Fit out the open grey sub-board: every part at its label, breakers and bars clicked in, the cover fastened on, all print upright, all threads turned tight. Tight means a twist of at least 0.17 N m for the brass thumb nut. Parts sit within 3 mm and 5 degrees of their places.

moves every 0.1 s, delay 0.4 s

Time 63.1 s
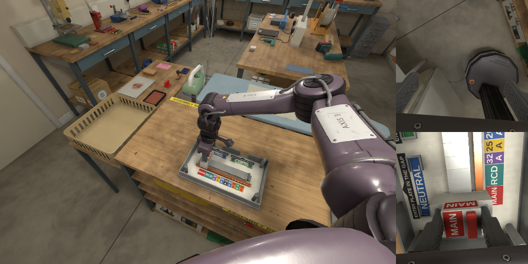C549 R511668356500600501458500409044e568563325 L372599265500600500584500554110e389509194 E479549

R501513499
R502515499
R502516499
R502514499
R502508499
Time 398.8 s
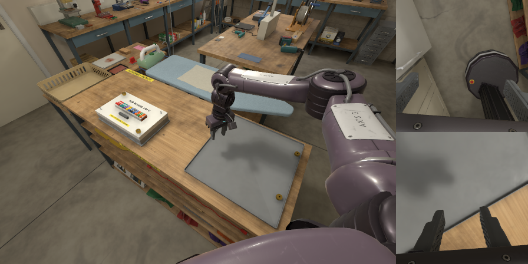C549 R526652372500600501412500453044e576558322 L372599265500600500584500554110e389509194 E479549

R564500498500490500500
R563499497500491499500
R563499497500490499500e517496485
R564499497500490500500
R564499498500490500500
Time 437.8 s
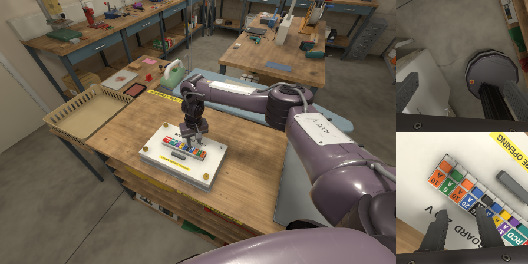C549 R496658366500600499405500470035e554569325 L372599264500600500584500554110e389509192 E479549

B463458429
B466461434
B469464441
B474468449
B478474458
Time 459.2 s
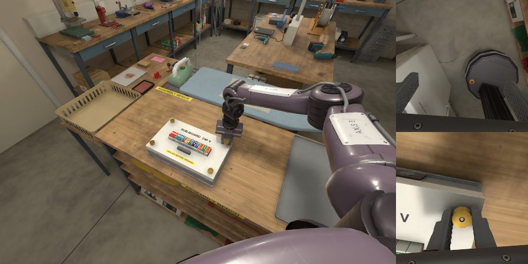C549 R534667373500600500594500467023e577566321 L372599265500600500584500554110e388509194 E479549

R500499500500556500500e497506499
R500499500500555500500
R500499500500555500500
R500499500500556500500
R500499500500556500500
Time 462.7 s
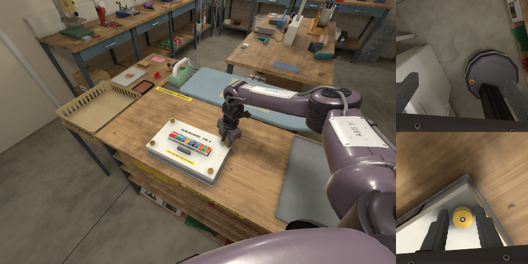C549 R534667374500600500562500422033e577568321 L372599265500600500584500554110e388509194 E479549

R500499499500444501500
R501499499500445500500
R501499499501445500500
R501499498500444500500
R501499499500444500500e493496503
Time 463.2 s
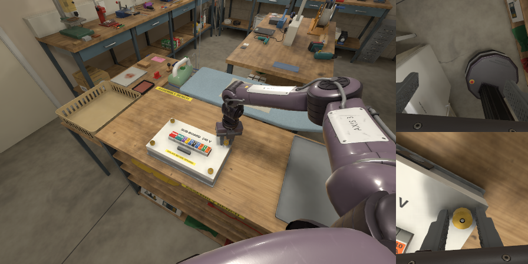C549 R534667374500600500596500528033e575561323 L372599265500600500584500554110e389509194 E479549

R500499499500448500481
R501500499500468500500e496501501
hold
hold
hold
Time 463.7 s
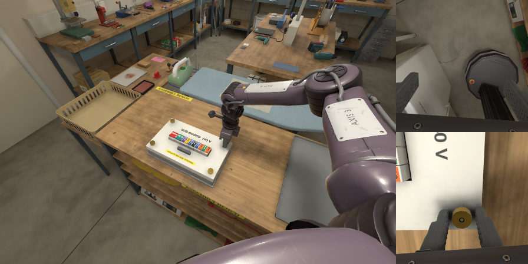C549 R534667374500600500532500595033e573557324 L372600265500600500584500554110e389509194 E479549

hold
R501499500500504501500
R501499500500523500500
R501499500500545500500
R501499500500554500500
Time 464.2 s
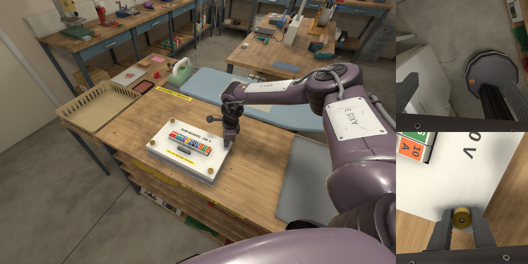C549 R534667373500600500504500600023e573556324 L372599265500600500584500554110e389509194 E479549

R501499499500556500500
R501499499500556500500
R501499499500556500500
R501499499500556500500
R500499499500555500500
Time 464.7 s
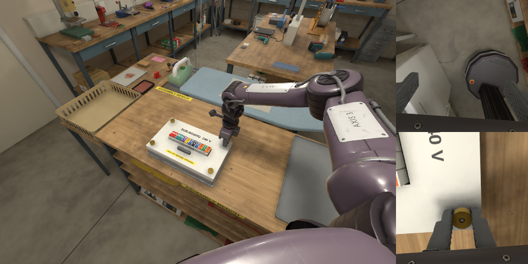C549 R534667373500600500557501582023e575560323 L372599265500600500584500554110e389509194 E479549

R500499499500555500500e498507499
R500499499500555500500
R500499499500556500500
R500499499500555500500
R500499499500555500500
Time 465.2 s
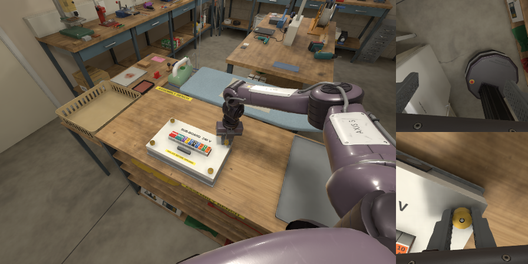C549 R534667373500600500598500479023e577567321 L372599265500600500584500554110e389509194 E479549

R500499499500556500500
R499499499500556500500
R499499500499555500500e495506499
R499499500500555501500
R499499500500556501500
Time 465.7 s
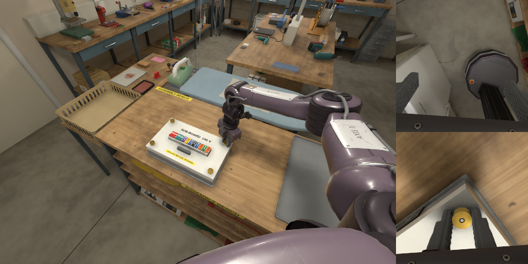C549 R534667373500600500539500408023e578571320 L372599265500600500584500554110e388509194 E479549

R499499500500556500500
R500499500500555500500
R500499500500555501500e497503501
R500499500500552501500
R500499500500532500500e496499502
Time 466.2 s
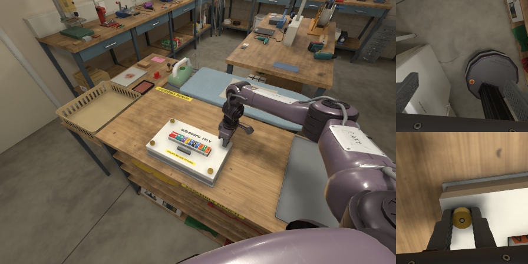C549 R534668373500600500438500421023e578576319 L372599265500600500584500554110e388509194 E479549

R500499500501511500500
hold
hold
R500499500500499500511
hold
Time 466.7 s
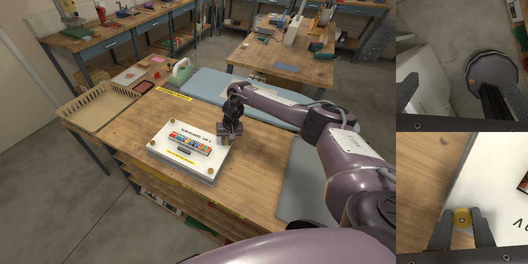C549 R534667373500600499400500500023e578578318 L372599265500600500584500554110e389509194 E479549

hold
hold
R501499499500496500500
R501499499500476500500
R501499498500455500500
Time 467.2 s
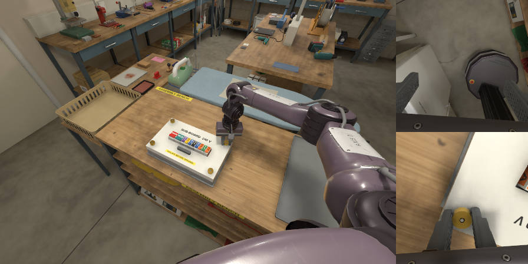C549 R534667373500600500400500502024e578577318 L372599265500600500584500554110e389509194 E479549

R500499498501446501500
R501500499501444500500
R501500499500444500500e495490505
R500499499500444500500
R500499499500444500500
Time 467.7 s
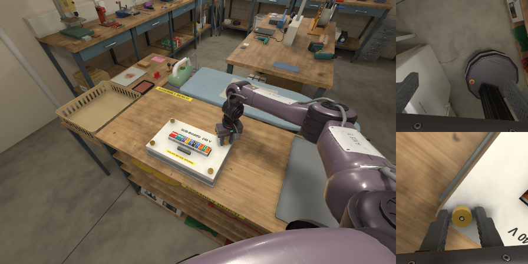C549 R534667374500600500406500467034e578576319 L372599265500600500584500554110e389509194 E479549

R501499499500444500500
R501499499500444500500
R501499499501445500500
R501500498501445500500e496490504
R501499499500444500500
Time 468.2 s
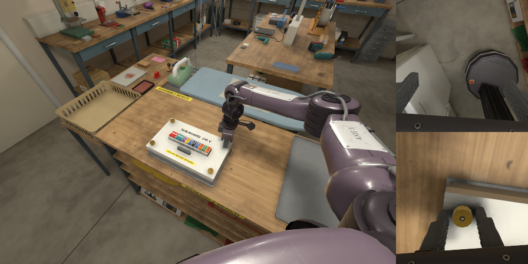C549 R534667373500600500484500401034e578571320 L372599265500600500584500554110e389509194 E479549

R500499499500444500500
R500499499500444500500
R501500499500444500500
R501499499500444501500
R501499499500444501500e493487503
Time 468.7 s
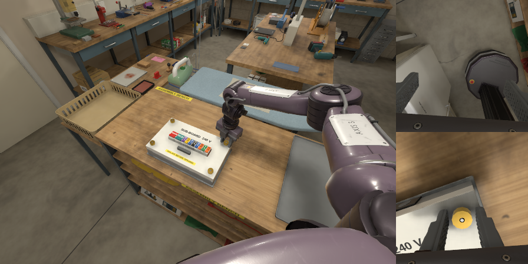C549 R534667373500600500579500439034e577566321 L372599265500600500584500554110e389509194 E479549

R501499499501445500500
R500499499501445500500
R500500498500444500500
R501500499500444500500e493495502
R501499499500448500481e496500501
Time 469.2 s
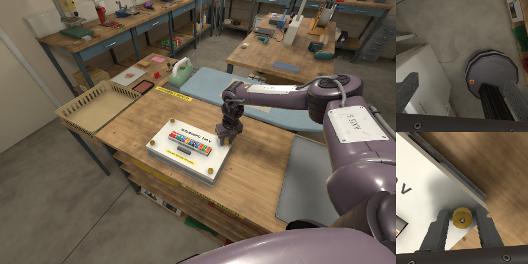C549 R534667373500600500592501540034e575561323 L372599265500600500584500554110e389509194 E479549

R501499499500468500500
hold
R501500499500499500500
hold
hold
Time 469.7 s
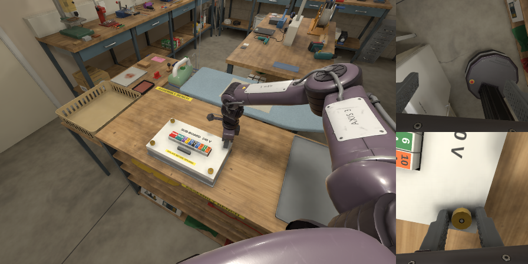C549 R534668373500600500511500599034e573557324 L372599265500600500584500554110e389509194 E479549

R501500500500504500500
R501500500500524500500
R501500500500546500500
R501500500500555500500
R501499499500557500500
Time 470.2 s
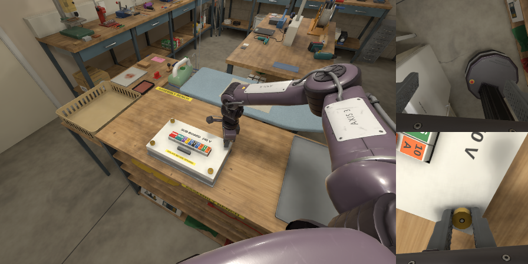C549 R534668374500600500502500600023e573557324 L372600265500600500584500554110e389509194 E479549

R501499499500557500500
R501499499500557500500
R501499499500557500500
R500499499500557500500
R500499499500557500500
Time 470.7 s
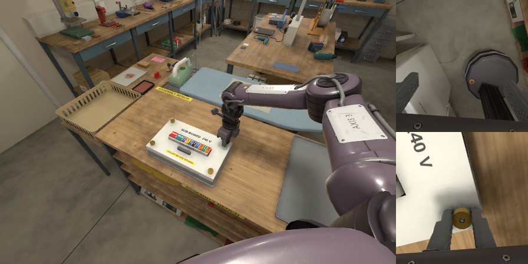C549 R534668374500600500573500569023e575562323 L372600265500600500584500554110e389509194 E479549

R500499499500557500500e498508499
R500499499500557500500
R500499499500556500500
R500499499500557500500
R499499499500557500500
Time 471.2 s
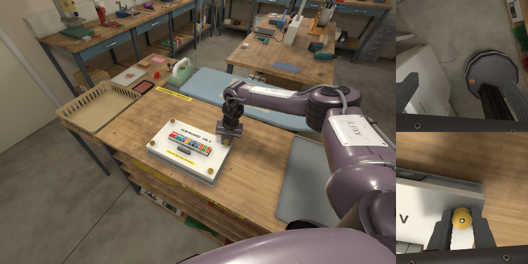C549 R534668373500600500590500457023e577569321 L372599265500600500584500554110e388509194 E479549

R499499499500557500500
R499499500500557500500e496506500
R499499500500556500500
R499499500500556500500
R499499500500557501500
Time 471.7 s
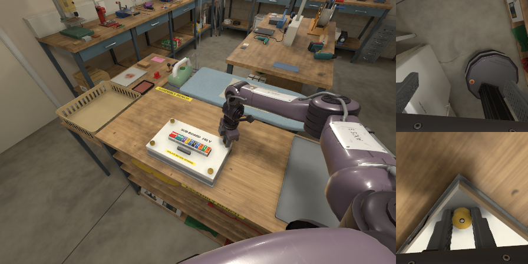C549 R534668373500600500515500401023e578573319 L372599265500600500584500554110e388509194 E479549

R499499500500555501490
R500499500500545501500
R500499501501534500500
R500499500501524500500e497496503
R500499500500517500500
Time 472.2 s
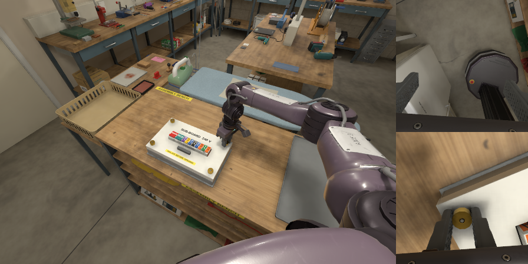C549 R534667373500600500419500441023e578577318 L372599265500600500584500554110e389509194 E479549

R500499500500509500500
hold
hold
R500499500501501501513
hold
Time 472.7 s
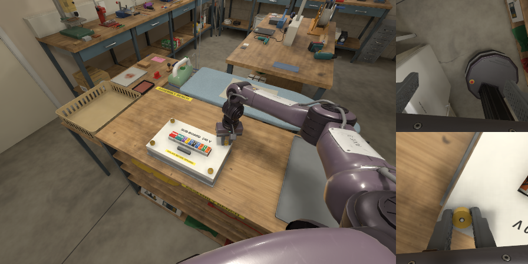C549 R534668373500600500400500496023e578578318 L372599265500600500584500554110e388509194 E479549

R500499500500501500500
hold
hold
hold
hold
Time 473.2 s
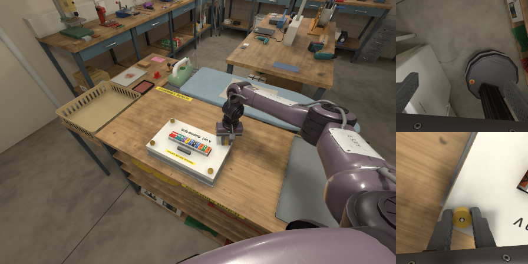C549 R534668374500600500400500499023e578578318 L372599265500600500584500554110e388509194 E479549

hold
hold
R501485498e502487503
R501469498500498500540e506474505
R501456495500489500540e509468504
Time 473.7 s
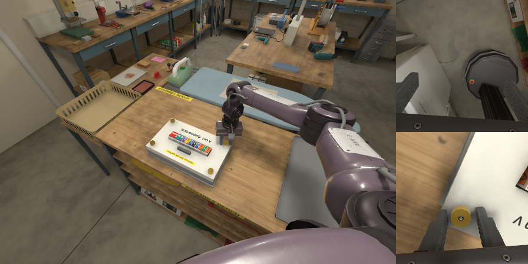C549 R534667374500600500400500499036e578578318 L372599265500600500584500554110e389509194 E479549

R502451487500480500540e513465501
R504454476500476500540e519464496
R507463464500474500540e523466491 Le500499504
R508476458500474500540e523471488 Le501499504
R507486458499474500540e520477487
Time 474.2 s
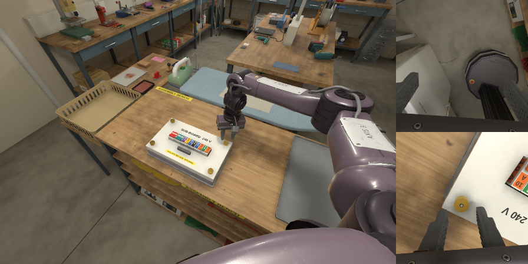C549 R534653372500600500401500488036e581569319 L372599265500600500584500554110e389509193 E479549

R506493464499474500528e512482490
R504498474499476500500e508485493
R502500485499485500500e503492497
hold
hold
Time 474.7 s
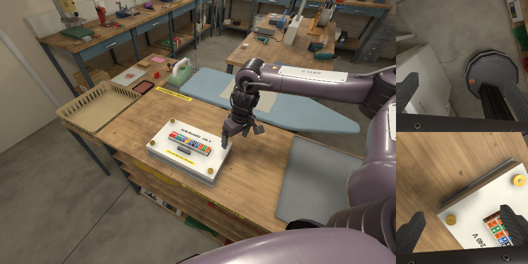C549 R537638351500600500422500438110e596550312 L372599265500600500584500554110e389509194 E479549

hold
R501499499
hold
hold
hold
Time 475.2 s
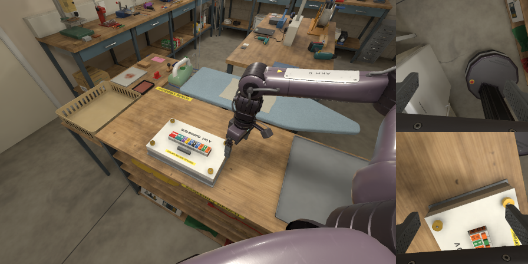C549 R538638348500600499431500428110e597547311 L372599265500600500584500554110e389509194 E479549

hold
hold
hold
hold
hold
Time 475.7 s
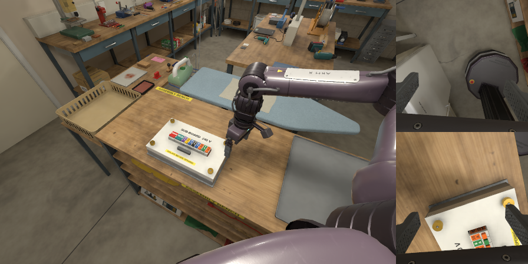C549 R538638348500600499430500428110e597547311 L372599265500600500584500554110e389509194 E479549

hold
hold
hold
hold
hold
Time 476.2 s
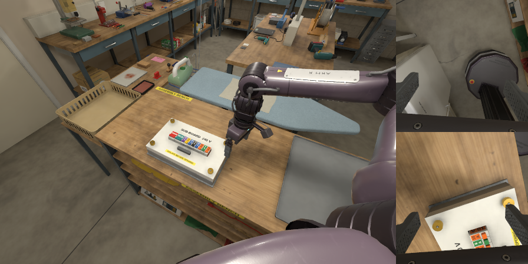C549 R538638348500600499430500428110e597547311 L372599265500600500584500554110e389509194 E479549

done
